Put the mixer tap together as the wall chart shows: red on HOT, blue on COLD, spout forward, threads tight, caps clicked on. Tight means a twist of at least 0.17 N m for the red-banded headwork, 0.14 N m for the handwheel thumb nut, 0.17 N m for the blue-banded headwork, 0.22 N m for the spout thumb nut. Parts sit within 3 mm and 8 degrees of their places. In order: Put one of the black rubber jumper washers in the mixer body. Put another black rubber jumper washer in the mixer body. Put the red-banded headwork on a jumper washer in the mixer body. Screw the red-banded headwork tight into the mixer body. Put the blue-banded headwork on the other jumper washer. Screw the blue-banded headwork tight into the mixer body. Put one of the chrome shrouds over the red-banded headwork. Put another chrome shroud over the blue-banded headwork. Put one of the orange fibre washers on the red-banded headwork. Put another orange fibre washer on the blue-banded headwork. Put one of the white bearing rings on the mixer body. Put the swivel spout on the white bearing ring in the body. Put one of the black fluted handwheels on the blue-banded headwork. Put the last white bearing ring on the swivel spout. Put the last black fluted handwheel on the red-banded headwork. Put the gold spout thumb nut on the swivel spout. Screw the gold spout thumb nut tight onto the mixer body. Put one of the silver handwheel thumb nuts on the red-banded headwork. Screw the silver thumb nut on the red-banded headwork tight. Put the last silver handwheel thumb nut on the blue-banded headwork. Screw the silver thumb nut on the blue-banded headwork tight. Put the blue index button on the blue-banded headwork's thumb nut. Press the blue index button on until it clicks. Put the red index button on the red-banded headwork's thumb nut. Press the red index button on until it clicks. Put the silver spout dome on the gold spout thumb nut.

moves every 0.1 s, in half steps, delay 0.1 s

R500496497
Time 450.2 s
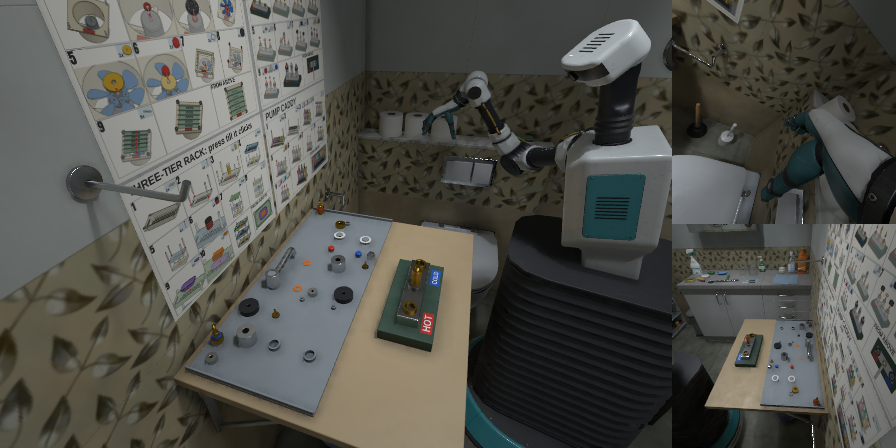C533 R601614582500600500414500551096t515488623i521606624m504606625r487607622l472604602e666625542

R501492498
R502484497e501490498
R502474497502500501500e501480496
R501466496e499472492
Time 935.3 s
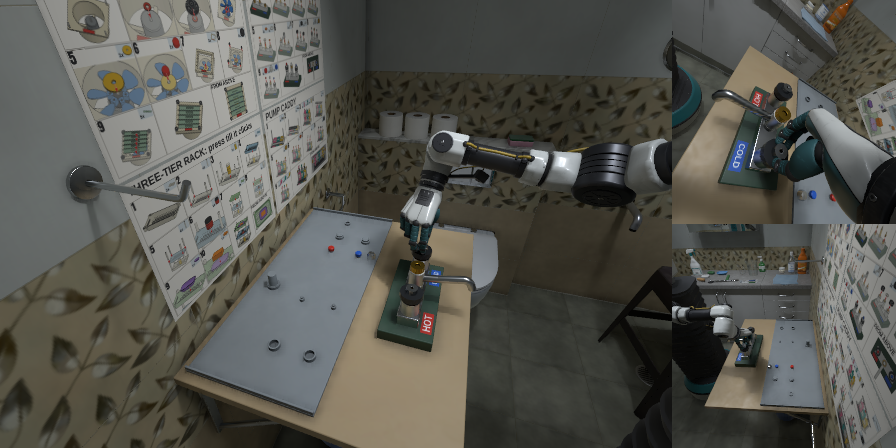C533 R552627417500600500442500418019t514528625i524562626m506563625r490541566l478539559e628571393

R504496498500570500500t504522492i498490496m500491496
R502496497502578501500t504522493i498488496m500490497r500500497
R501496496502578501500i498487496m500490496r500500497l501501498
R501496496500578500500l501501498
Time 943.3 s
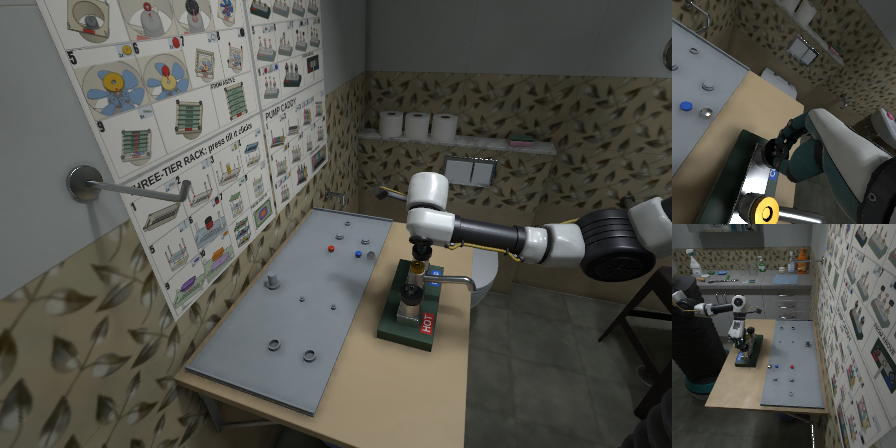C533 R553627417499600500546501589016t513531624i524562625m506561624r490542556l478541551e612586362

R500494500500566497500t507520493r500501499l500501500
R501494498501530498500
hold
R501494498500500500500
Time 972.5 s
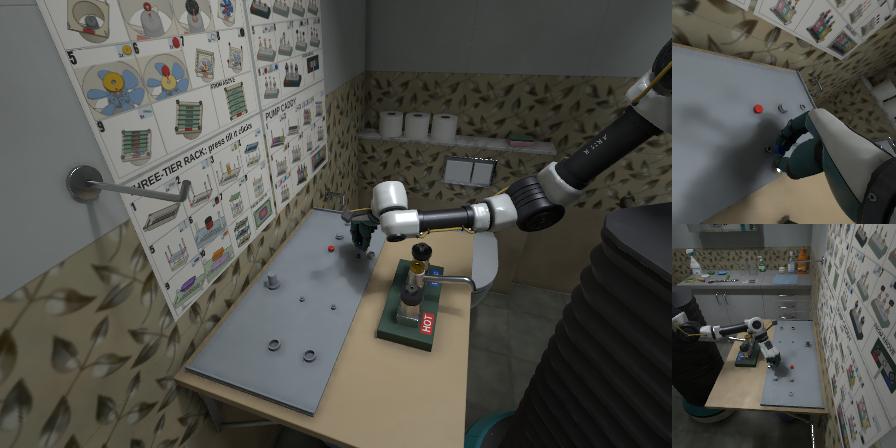C533 R517643442500600500458500591012t516534624i524561625m507560625r490542557l478541552e609596410

R550450465r500501499l500500499
R558446461
R566442454
R572438448
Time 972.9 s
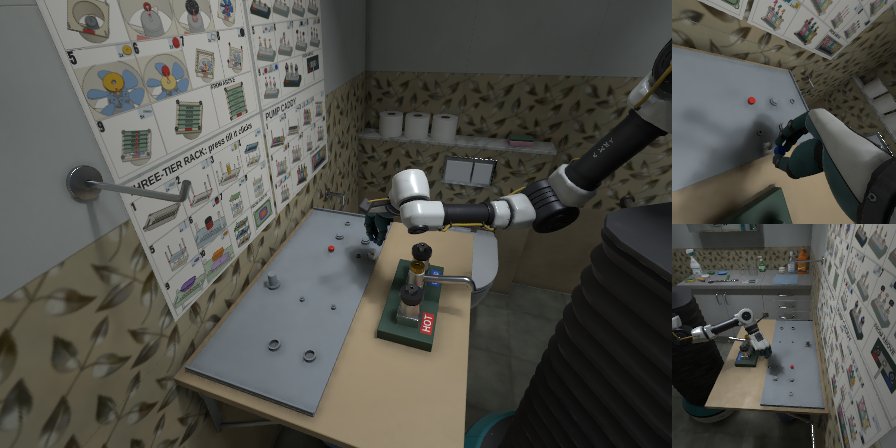C533 R528633434500600500458500591012t515534625i524561625m506560625r490543556l478541551e619598412

R578438443
R578444443
R573452447
R558472458
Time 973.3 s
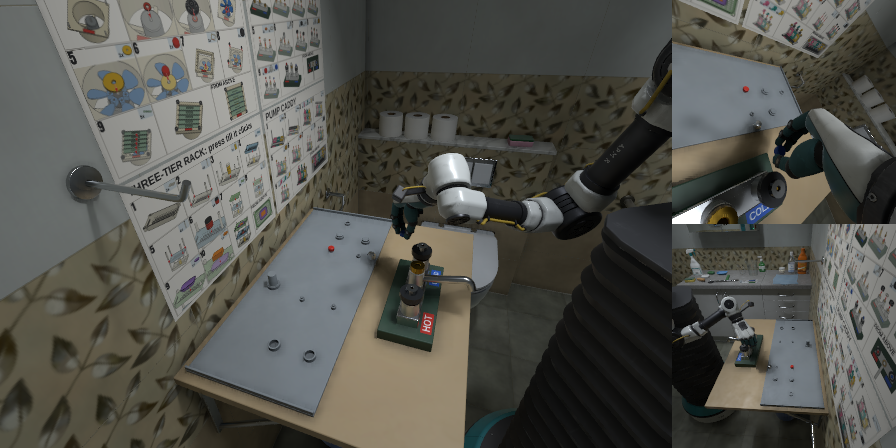C533 R544621423500600500458500591012t515534625i524561625m506560625r490543556l478541551e629601408

R534498473
R515516486
R505520494
R500516497
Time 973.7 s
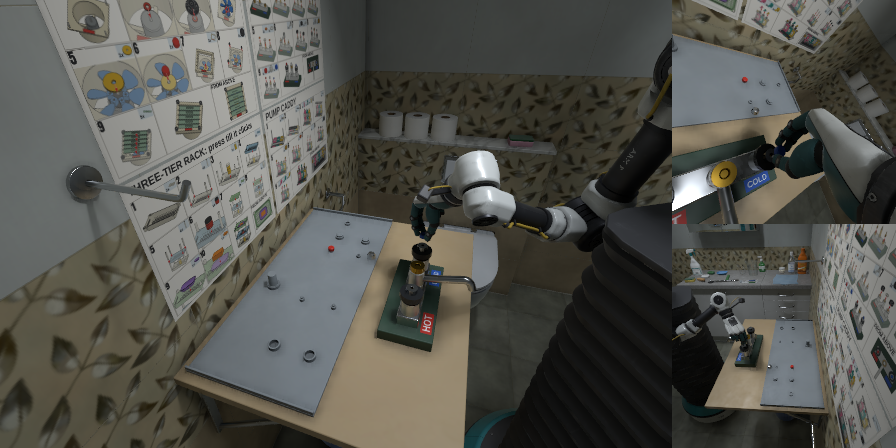C533 R553619417500600500458500591011t515534625i524561625m506560625r490543556l478541551e636604402

R500510497
R500504497
hold
R500498497
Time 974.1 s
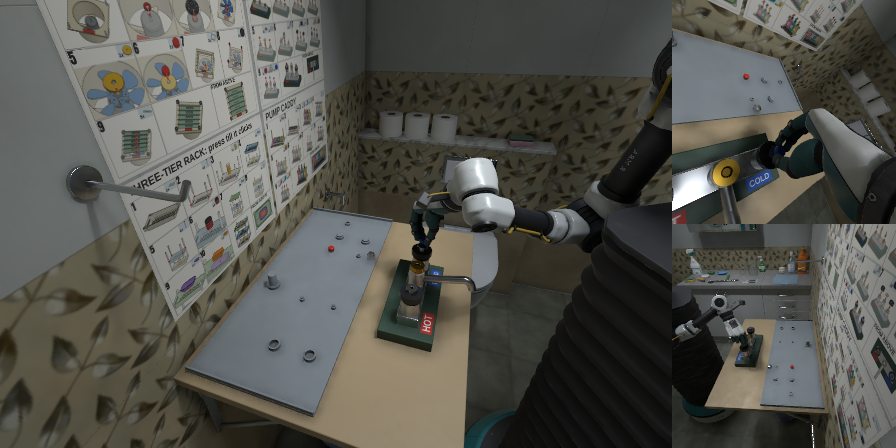C533 R553622417500600500458500591011t515534625i524561625m506560625r490543556l478541551e637604401

hold
Rt499509497m500494497
hold
hold
hold
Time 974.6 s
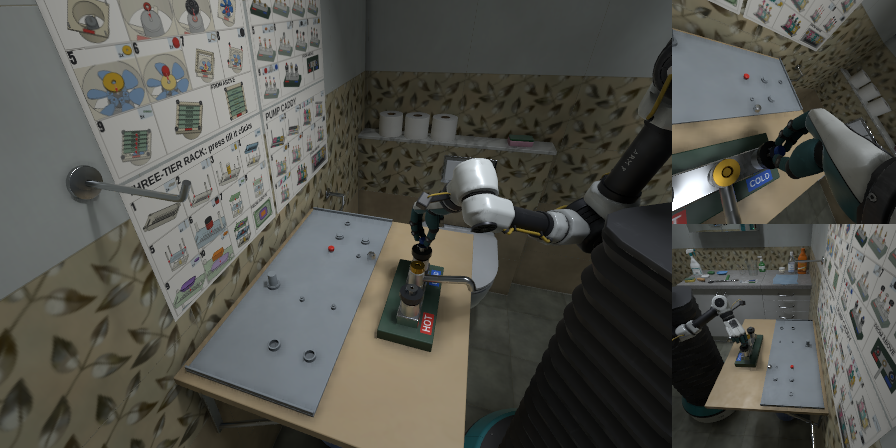C533 R552622417500600500458500591011t515534625i524561625m506560625r490543556l478541551e637604401

hold
R500498497
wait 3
R500498497
R500500497502498501500
hold
R502502497500500500500
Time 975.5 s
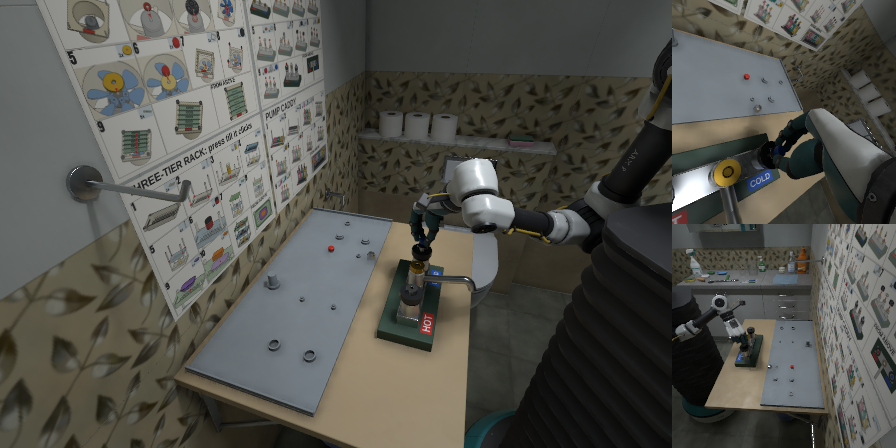C533 R552622417500600500457500590011t515534625i523560625m506560625r490543556l478541551e637604401

R500502497
R500504497
R500502497
R501502498
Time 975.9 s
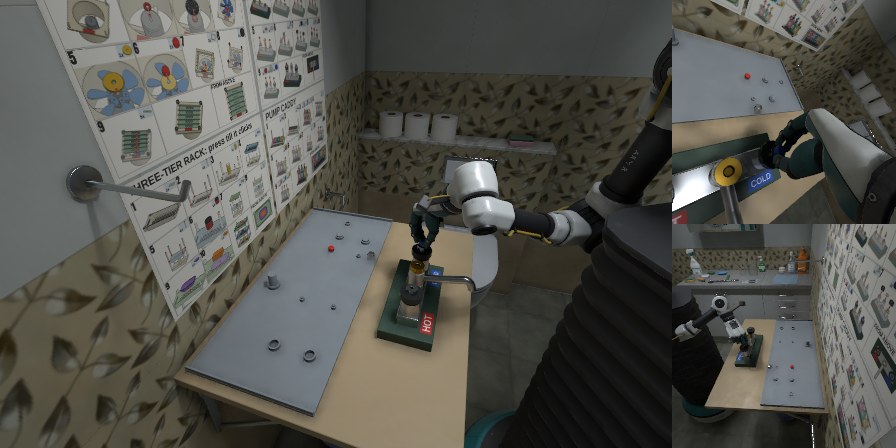C533 R552623417500600500457500590011t515534625i523560625m506560625r490543556l478541551e638604400

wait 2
R500498497
hold
Rt499507498i500498499m500496498
Rt500502500i500499500m500498500
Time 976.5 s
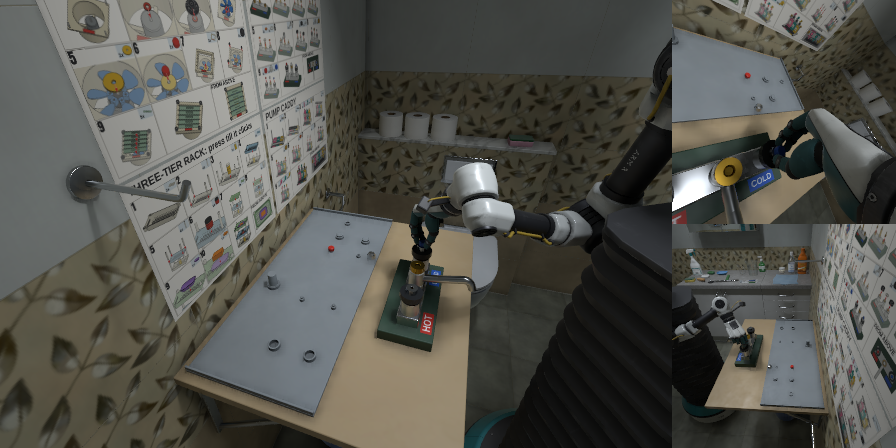C533 R552624417500600500457500591011t515534625i523560625m506560625r490543556l478541551e638604400

Rt500499500i500501500m500501500
Rt500497500i500503500m500503500
Rt500497500i500504500m500505500
hold
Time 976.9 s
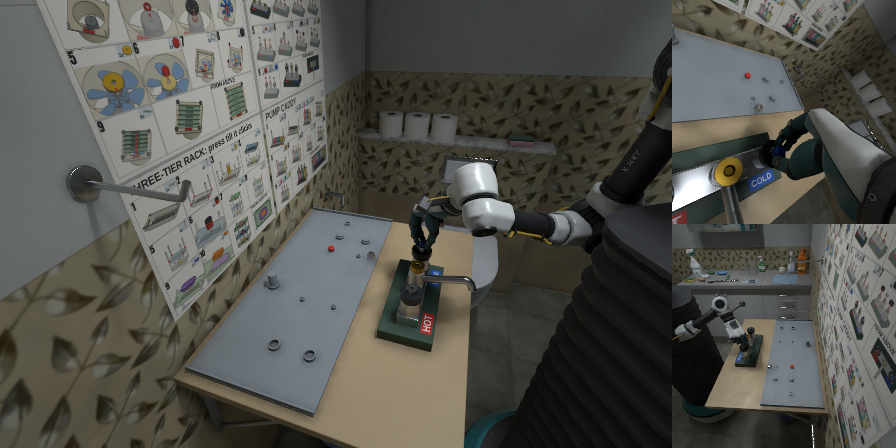C533 R552624417500600500457500590016t515531625i524562625m506561625r490543556l478541551e638604400

Rt500498500i500501500
Rr500500503l501498502
Rr500498506l501498505
R501490498r500499504l500499504
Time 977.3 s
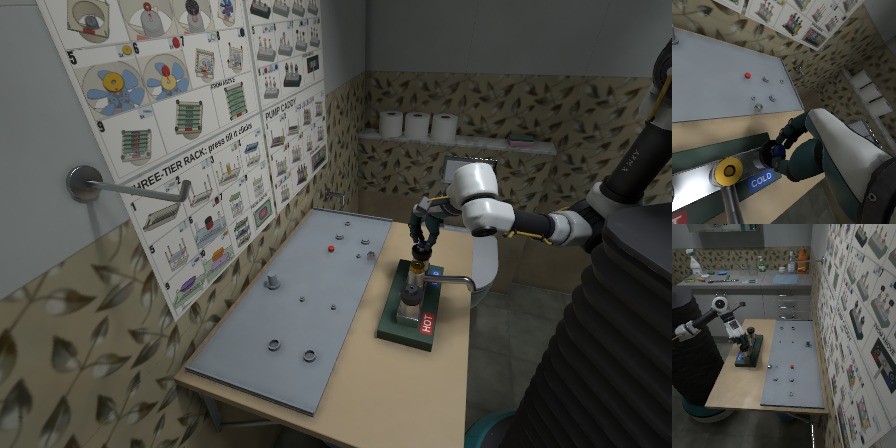C533 R552624417500600500457500590021t515529625i524564625m506565625r490543558l478540552e638604400

R501484498r500498506l500500503
R500478497i500501500r500498504l500500502
R498478499
R495484506r500500502l500500502
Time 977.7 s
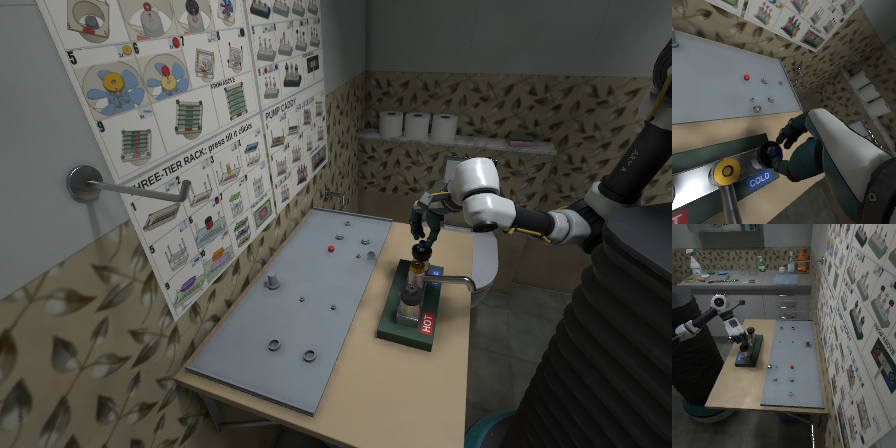C533 R552621417500600500457500591021t515529625i524564625m506565625r490540564l478539556e637604400

R494492515
R493496517l500500502
R493500517
R496504509l501500501
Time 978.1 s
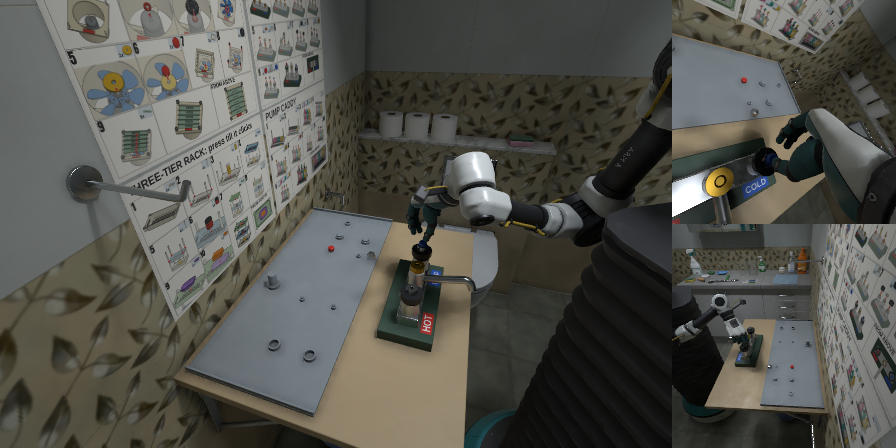C533 R551620420500600500458500591021t515529625i524565625m506565625r490541566l478539558e635603405

R499508502l501500501
R500508497
R501506496
R500506497
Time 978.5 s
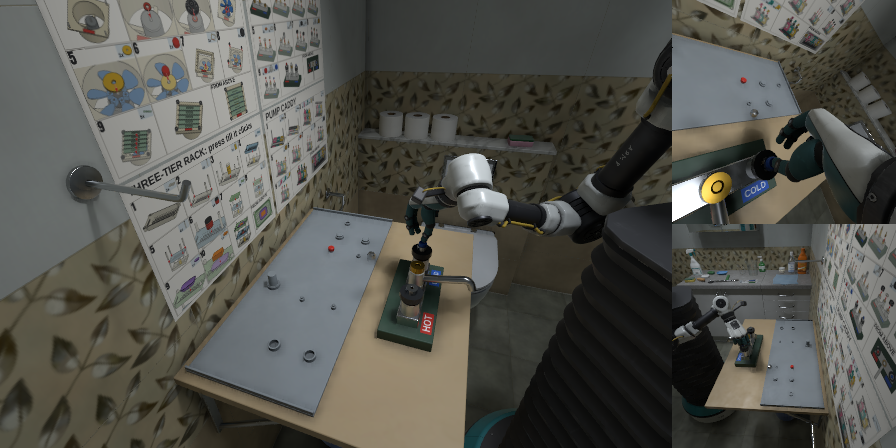C533 R551621421500600500457500590021t514529625i524565625m506565625r490541566l479539559e636602407

Rt501499500
hold
hold
R500494497t502493500i500505500m501505500
R496484499500498500500t502492500
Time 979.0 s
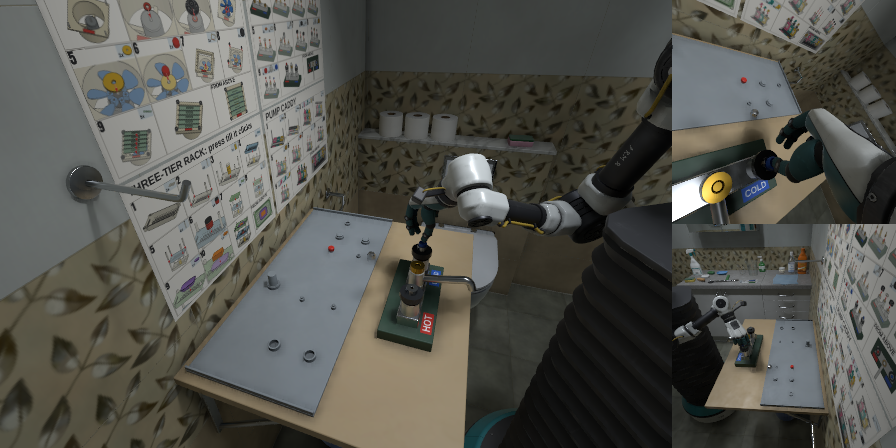C533 R551621421500600500457500590021t514529624i524565625m506565625r490541566l479539559e636602407

R473484513502490501500
R447492526502478501500t500498500m500502500
R422508540500468500500t499501500
R406520548500462500500
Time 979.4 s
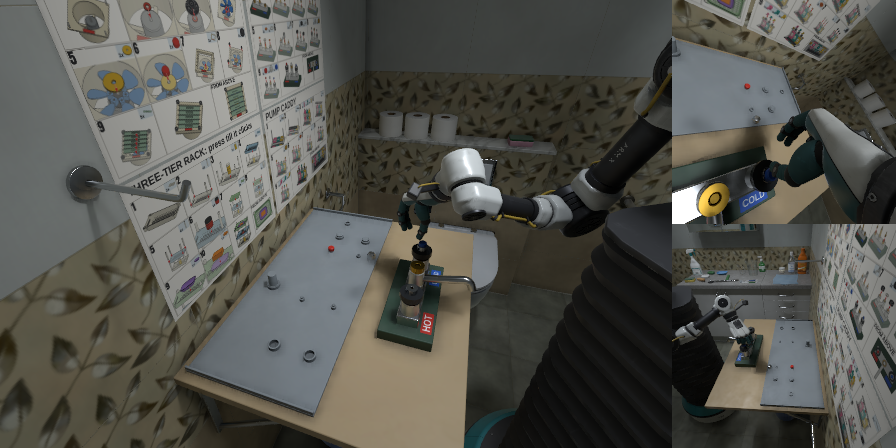C533 R545619424500600500450500587033t516522624i524570625m507570625r490541566l479539559e632600413

R398530552500460500500
R398532552502460501500
R398536552500460503500
R398538552500460503500
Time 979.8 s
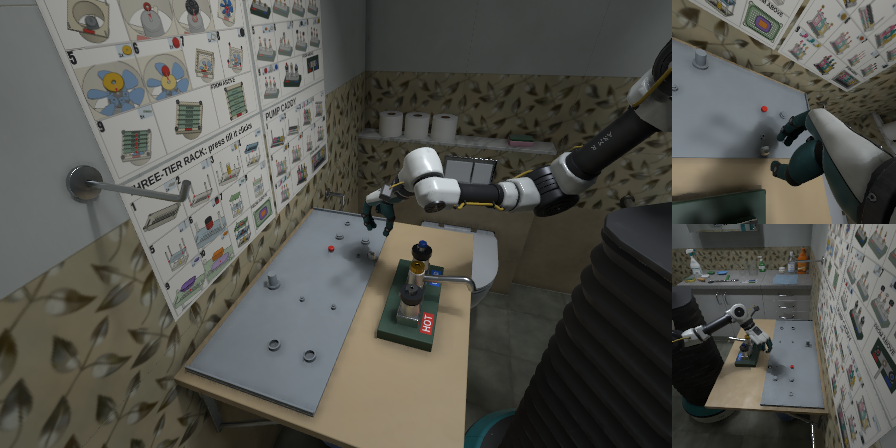C533 R524626435501600500428501569032t515523624i524570625m506570625r490541566l479539559e621594423

R403540548500460503500
R409542548500462503500
R423540541500468503500
R439538533500476503500
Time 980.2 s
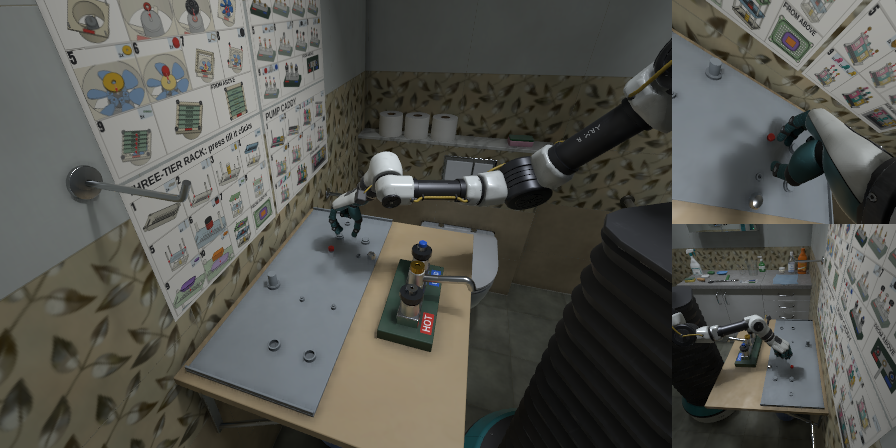C533 R503635446501600499411501546032t515523624i524570625m506570625r490541566l479539559e604588421

R463532517502484504500
R485526504
R498522499502498501500
R501516498
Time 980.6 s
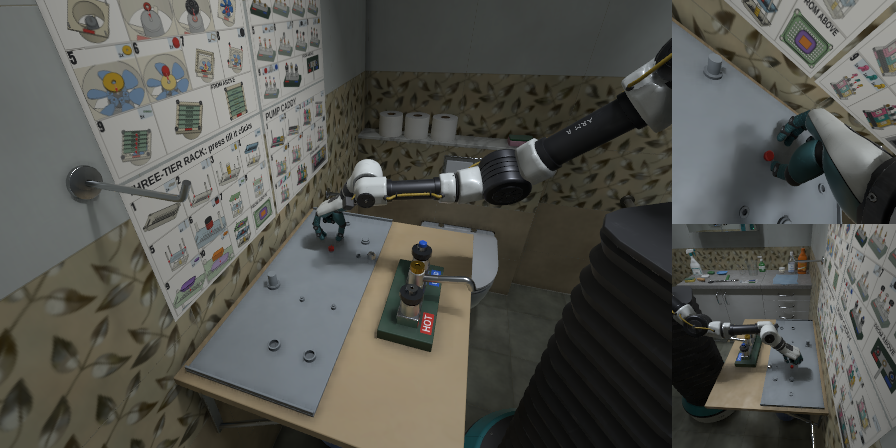C533 R494642451500600499406500534032t515523624i524570625m506570625r490541566l479539559e592583417

R501510498
R502506497
R502502497
hold
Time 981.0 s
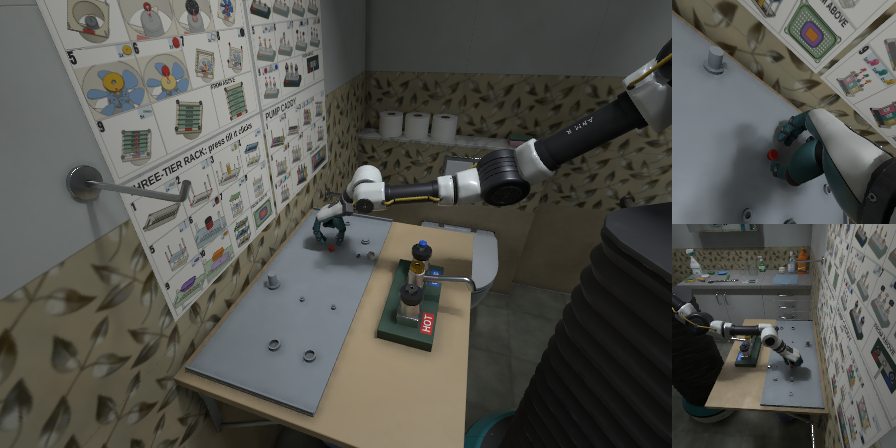C533 R494647451500600500406500534032t515523624i524570625m506570625r490541566l479539559e591582416

hold
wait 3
R504494498
hold
hold
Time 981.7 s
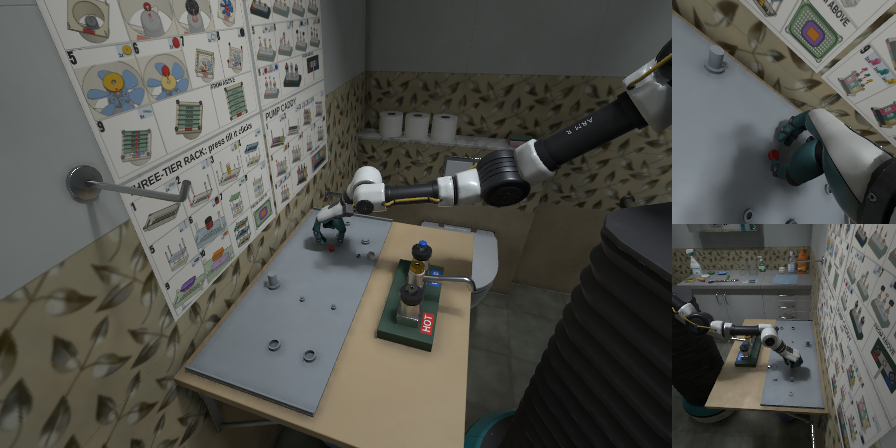C533 R494647451500600500406500534032t515523624i524570625m506570625r490541566l479539559e591582416

hold
R504502498
R504508498
R504514498
R504516498
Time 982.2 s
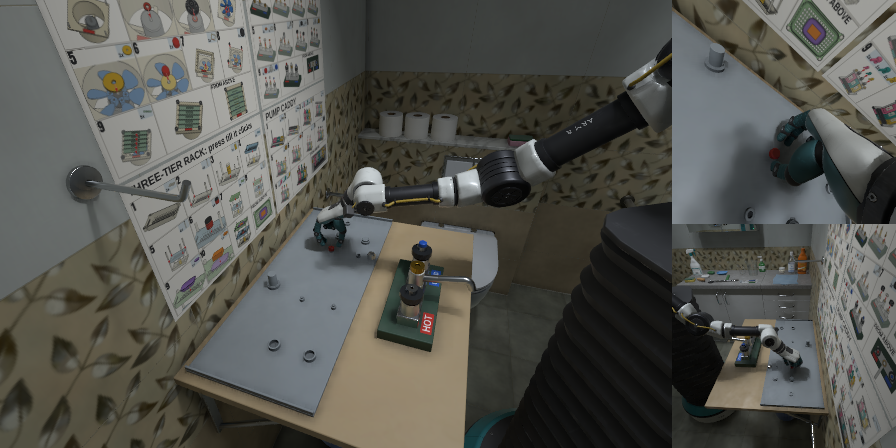C533 R494648451500600500406500534032t515523624i524570625m506570625r490541566l479539559e591582415

R504514498
R501508498
hold
R503498500
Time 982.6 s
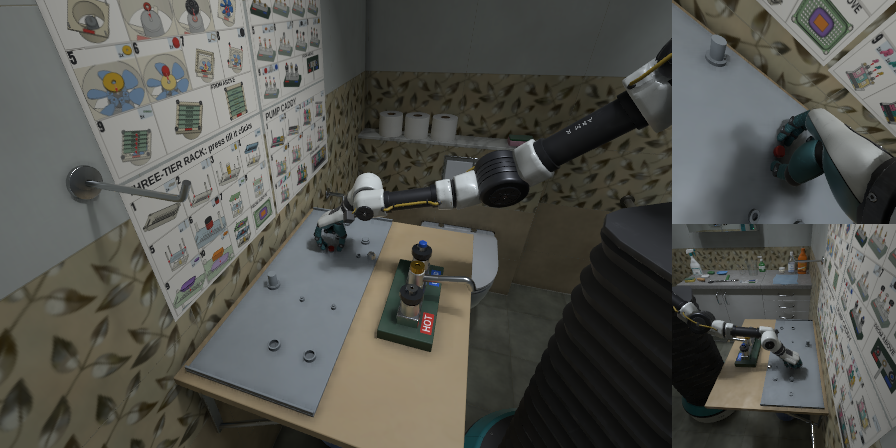C533 R494652451500600500406500534032t515523624i524570625m506570625r490541566l479539559e589582414

hold
hold
Rt500505500i500496500m500495500
hold
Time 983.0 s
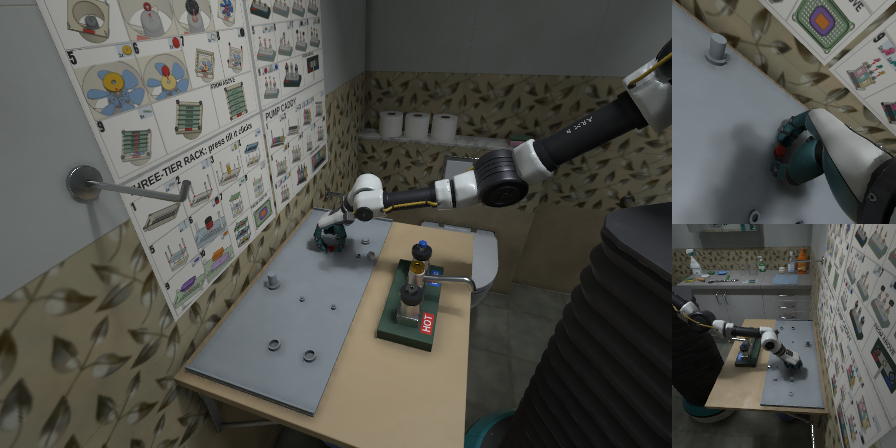C533 R494652451500600500406500534032t515524624i524570625m506570625r490541566l479539559e589581414

Ri500496500m500495500
Rt500504500i500496500m500495500
Rt500504500i500496500m500495500
Ri500496500m500495500
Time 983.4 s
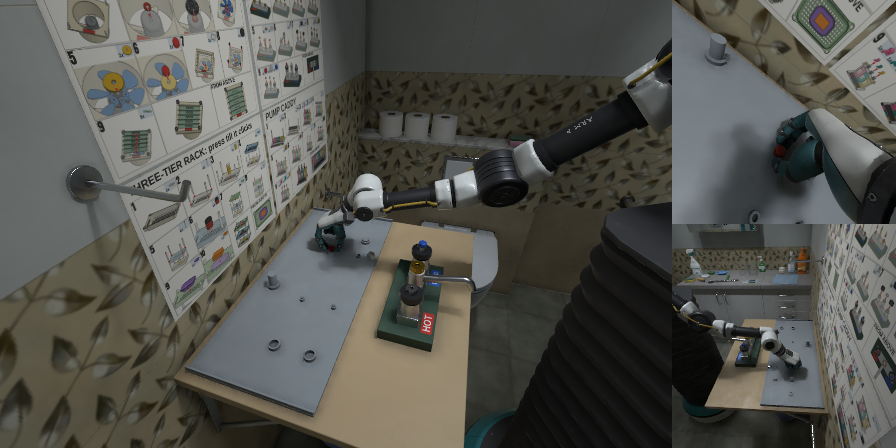C533 R494652451500600500406500534020t515529624i524565625m506563625r490541566l479539559e588581414

Rt500504500i500495500m500495500
Rt500504500i500495500m500495500
Rt500499500i500495500m500499500
Rt500504499i499499500m500498499
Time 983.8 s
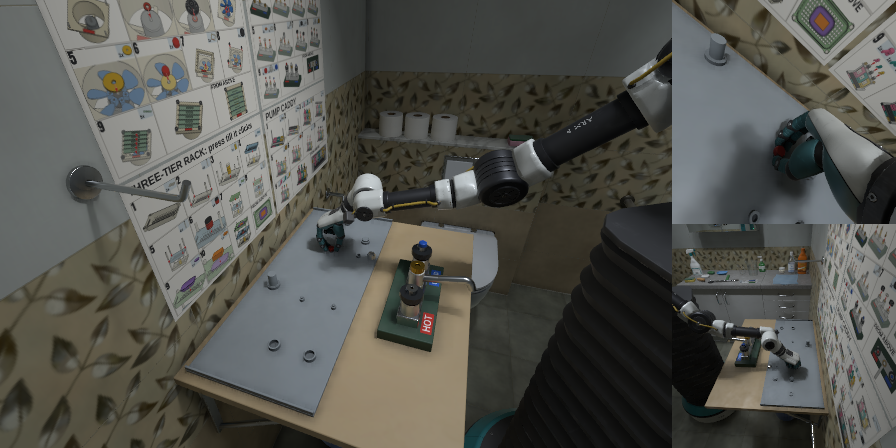C533 R494652451500600500406500534014t515531625i524561626m506559626r490541566l479539559e589581414

Rt501509497i499498499m500497498r500500497l500500498
hold
Rt501508498i500497499l500500497
Rt500506499i500496499m499496499r500500497
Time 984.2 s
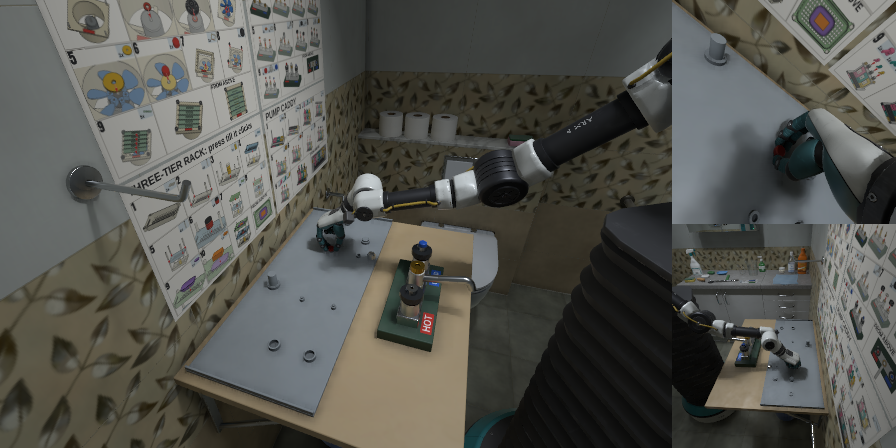C533 R494652451500600500406500534012t515532624i524561626m507559625r490541564l479539558e589581414

Rl501500498
Rr500500497l501501498
Rt500507498r500500497l500501498
R502494497t500508498l500500498
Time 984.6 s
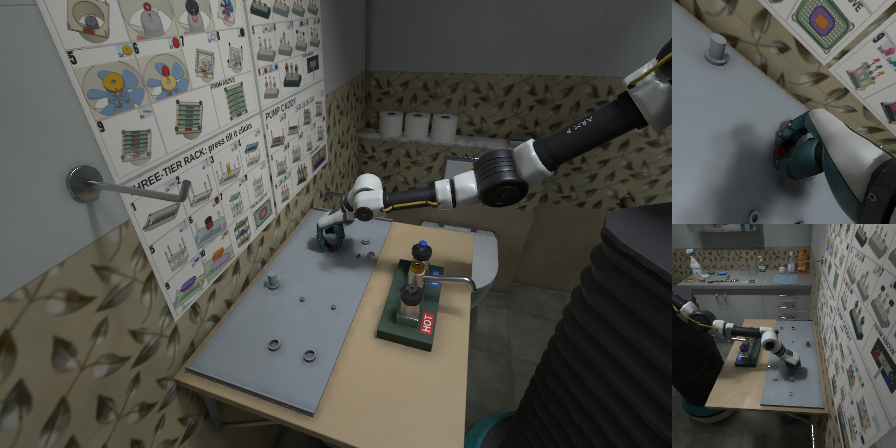C533 R494652451500600500406500534012t515532625i524560626m506558626r490540561l479540555e589581414

R502490497r499501498l500501498
R504484498i499496498
R504474498t501508498
R507468493500496500500r500501499l500500499
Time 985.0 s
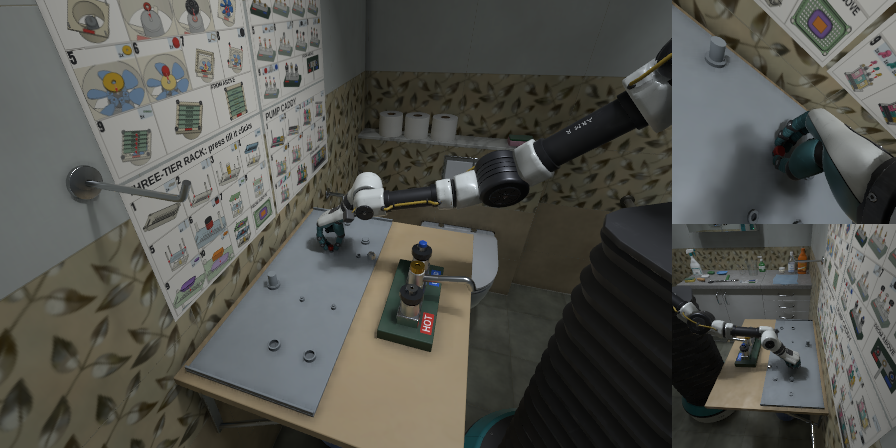C533 R494651451500600500406500534012t515533624i524560625m506558626r490541558l479541553e589582414

R514468481500492500500l500500499
R522468469500488500500i499495499r500501499
R529466457500482500500t500509498m500496498r500501499
R535464449500478500500
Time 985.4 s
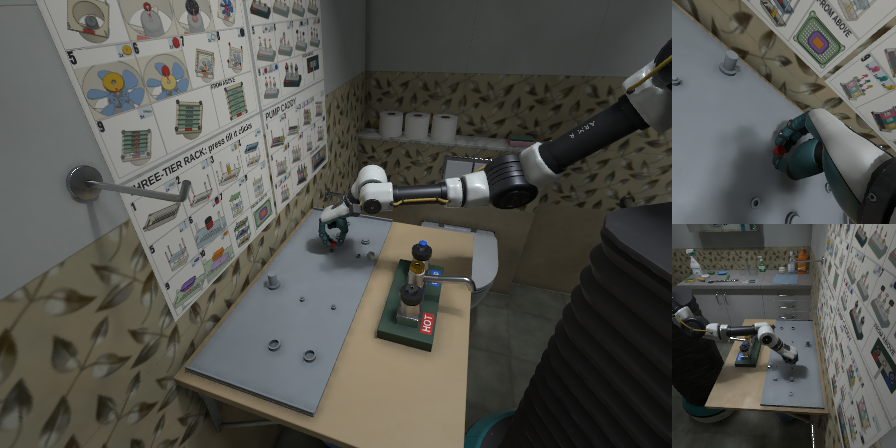C533 R497644447500600500404500528012t515533624i524560625m506558626r490542557l478541552e596585418

R539462439500474500500r500501499l500501499
R545460431500472500500
R551458423498468499500
R554458416498464499500
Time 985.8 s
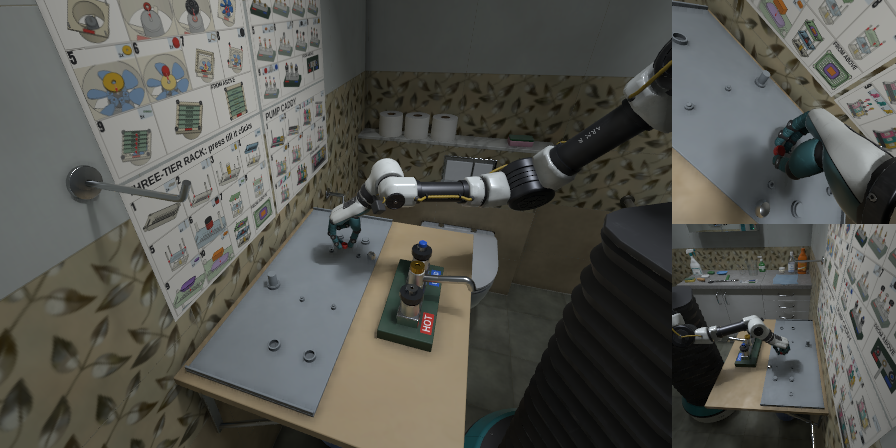C533 R506637434500600501400499509011t515533625i524560625m506558625r490543556l478542551e608590422

R560454407498460499500
R563454400498458499500
R565454397498456499500
R567456393498454499500
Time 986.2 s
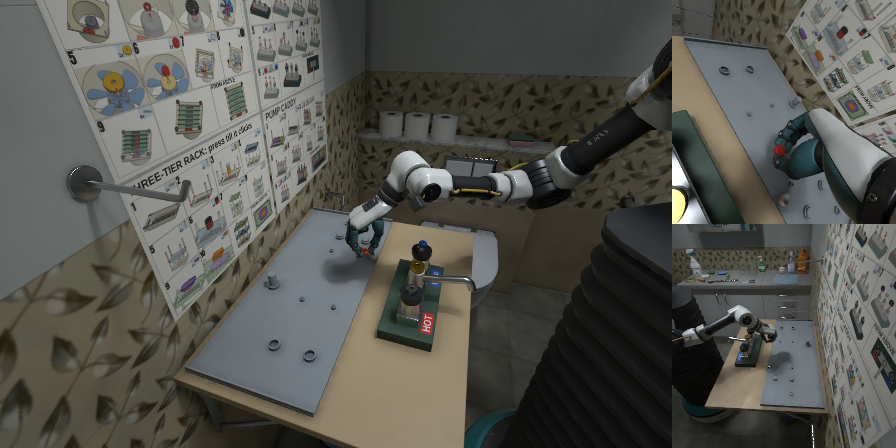C533 R518628414499600501402500480011t515533625i524560625m506558625r490543556l478542551e620592426

R570456390498454499500
R567460390498454499500
R560468400498458499500
R550478418498464499500
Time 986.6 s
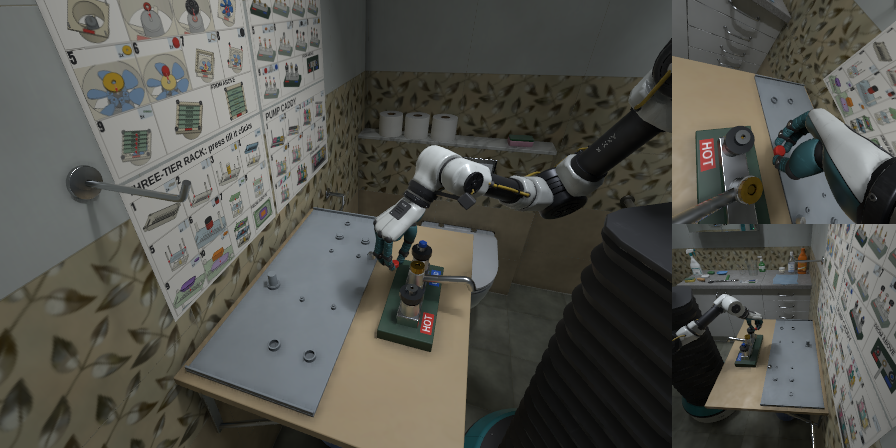C533 R533619391499600501414499449011t515533625i524560625m506558625r490543556l478542551e626596422

R535496441498474499500
R519510464500484497500
R507518483
R502518494
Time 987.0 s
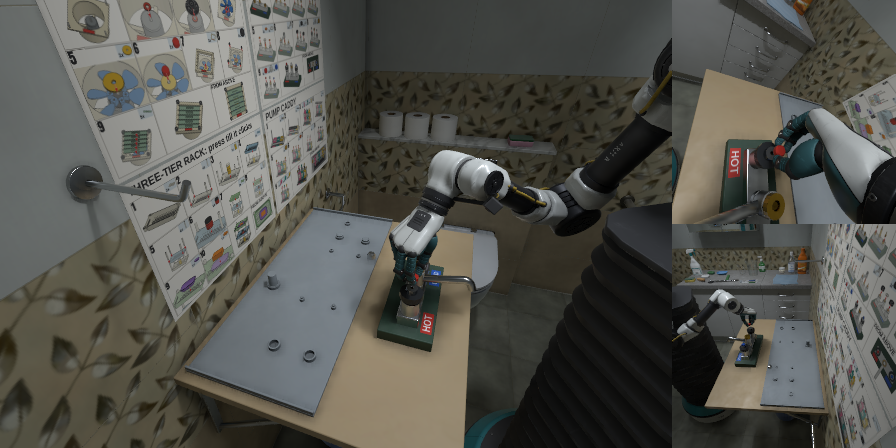C533 R540619381500600500424500435011t515533625i524560625m506558625r490543556l478542551e629600412

R500514497
R500508497
hold
R501500498
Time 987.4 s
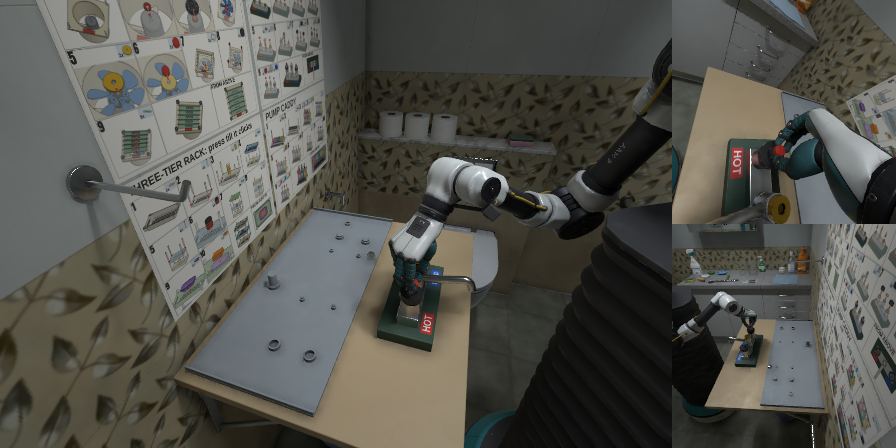C533 R540622381500600500424500435011t515533625i524560625m506558625r490543556l478542551e630601410

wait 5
R500498497
hold
R498498499
hold
